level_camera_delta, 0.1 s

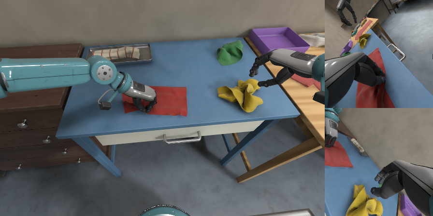R 296 327 349, -18 94 29, -47 -34 81, 22, tips 15 28 124, 21 65 125, 4 65 125. L -60 466 330, -1 100 4, -99 0 -16, 0, tips 15 -37 125, 21 -49 125, 4 -50 125. Base. Head -6 54. Camera 1262, 0 81 58, 100 0 0

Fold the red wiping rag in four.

R500500500500500500501i500500500m500500500 L499494500500500500500t502483494i499510496m500504498 B500500500
